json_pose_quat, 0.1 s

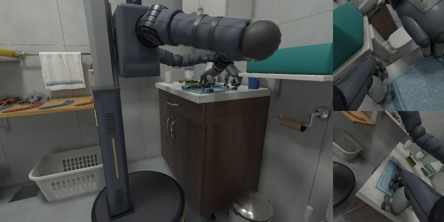R 369 -117 868, 0 11 -99, 2 99 11, 14, tips 18 27 106, 17 68 108, 6 43 74, -10 41 66, -22 39 59. L 535 -123 868, 0 10 -100, 2 99 10, 14, tips 17 -26 107, 17 -68 108, 6 -44 74, -10 -40 66, -21 -39 60. Base. Camera -173 -810 1000, 40 88 -26, 91 -42 -3
{"right": {"position": [0.369, -0.117, 0.868], "rotation": [0.002, 0.012, 0.998, 0.054], "gripper": 0.014, "thumb": [0.018, 0.027, 0.106], "index": [0.017, 0.068, 0.108], "middle": [0.006, 0.043, 0.074], "ring": [-0.010, 0.041, 0.066], "little": [-0.022, 0.039, 0.059]}, "left": {"position": [0.535, -0.123, 0.868], "rotation": [0.001, 0.012, 0.999, 0.049], "gripper": 0.014, "thumb": [0.017, -0.026, 0.107], "index": [0.017, -0.068, 0.108], "middle": [0.006, -0.044, 0.074], "ring": [-0.010, -0.040, 0.066], "little": [-0.021, -0.039, 0.060]}, "base": [0.000, 0.000, 0.000]}

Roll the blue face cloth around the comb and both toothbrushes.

{"right": {"position": [0.369, -0.117, 0.863], "little": [-0.021, 0.039, 0.059]}, "left": {"position": [0.535, -0.123, 0.862], "rotation": [0.000, 0.012, 0.998, 0.054], "gripper": 0.015, "middle": [0.006, -0.043, 0.074], "little": [-0.021, -0.039, 0.059]}}
